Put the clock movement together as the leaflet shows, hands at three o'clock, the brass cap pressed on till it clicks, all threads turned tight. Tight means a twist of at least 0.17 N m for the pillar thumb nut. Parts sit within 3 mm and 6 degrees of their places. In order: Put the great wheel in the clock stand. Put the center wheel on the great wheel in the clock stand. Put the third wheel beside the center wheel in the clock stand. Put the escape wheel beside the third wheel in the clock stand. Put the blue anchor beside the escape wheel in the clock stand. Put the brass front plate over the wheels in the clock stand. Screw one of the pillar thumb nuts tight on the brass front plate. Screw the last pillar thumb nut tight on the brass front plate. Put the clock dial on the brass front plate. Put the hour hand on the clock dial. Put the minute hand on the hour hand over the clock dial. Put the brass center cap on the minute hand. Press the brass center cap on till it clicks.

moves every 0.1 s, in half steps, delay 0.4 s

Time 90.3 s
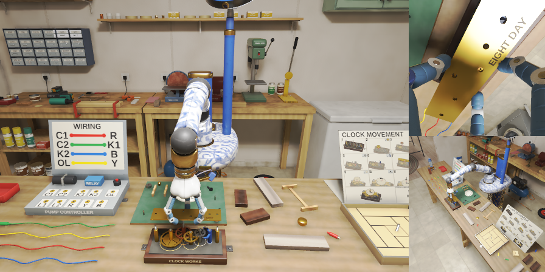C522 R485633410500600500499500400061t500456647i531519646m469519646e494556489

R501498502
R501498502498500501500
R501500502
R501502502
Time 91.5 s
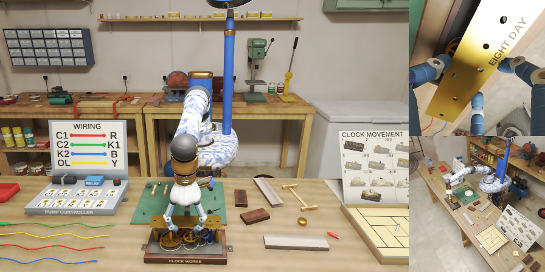C522 R485636408499600499498499400061t500456647i531519646m469519646e494559488

R498508501
R498518501502500499500
R500518503
R500508503
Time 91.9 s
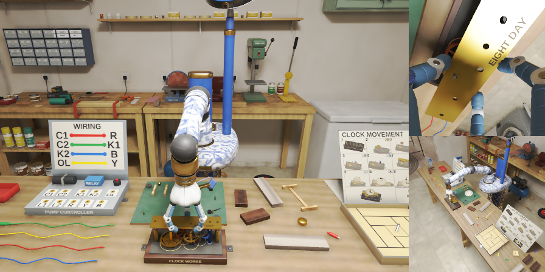C522 R485636408499600499498499400061t500456647i531519646m469519646e494559488

R500502503
R500504503
R500506503
R500504503
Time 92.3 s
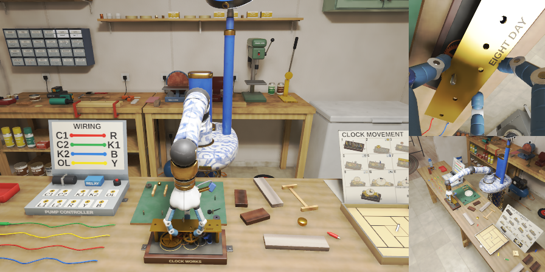C522 R485639408500600500498500400061t500456647i531519646m469519646e493560487

R500502503
hold
hold
R500502503498500501500
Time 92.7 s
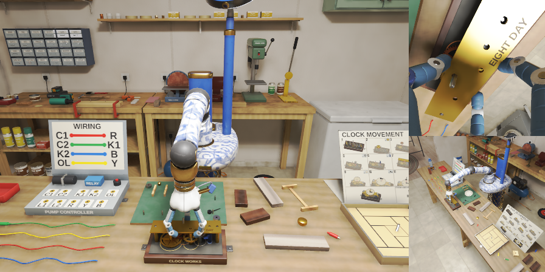C522 R485641408500600500498500400061t500456647i531519646m469519646e493561487

R500506503
R500508503
R500506503
R500504503
hold
